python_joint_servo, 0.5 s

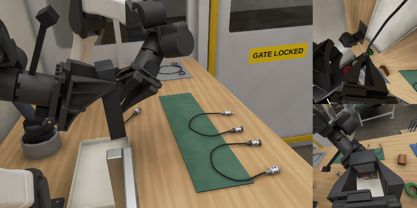R joints 96 -44 136 76 158 -98, 222 -172 1100, 91 17 -37, 15 -99 -7, 55. L joints 52 36 62 68 38 -13, 223 -120 1000, -53 -60 -60, 73 5 -69, 13. Camera 257 -609 1255, 11 89 -45, 99 -15 -6
right.servo_j([1.667, -0.760, 2.376, 1.318, 2.751, -1.719])
right.gripper.move(0.055)
left.servo_j([0.914, 0.635, 1.079, 1.181, 0.669, -0.228])
left.gripper.move(0.013)

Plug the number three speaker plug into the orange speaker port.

right.servo_j([1.667, -0.771, 2.376, 1.313, 2.781, -1.722])
right.gripper.move(0.051)
left.servo_j([0.914, 0.642, 1.048, 1.182, 0.670, -0.247])
left.gripper.move(0.008)
